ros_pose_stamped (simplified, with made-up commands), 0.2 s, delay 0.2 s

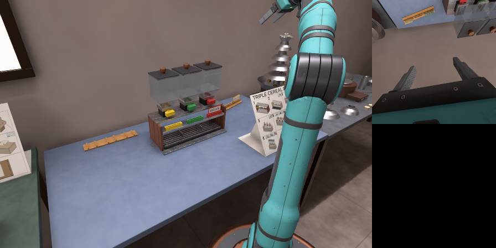R 450 -543 570, 73 -7 -68, 10 99 0, 92. Base. Camera -47 526 668, 60 -62 -50, -72 -69 -1
pose: {position: {x: 0.4497, y: -0.5429, z: 0.5705}, orientation: {x: 0.048, y: 0.917, z: -0.019, w: 0.397}}
gripper: {position: 0.0917}
base: {forward: 0.0000, left: 0.0000, turn_left: 0.000}

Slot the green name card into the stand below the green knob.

pose: {position: {x: 0.5119, y: -0.5781, z: 0.4704}, orientation: {x: 0.022, y: 0.918, z: -0.010, w: 0.397}}
base: {forward: -0.0001, left: -0.0001, turn_left: 0.000}
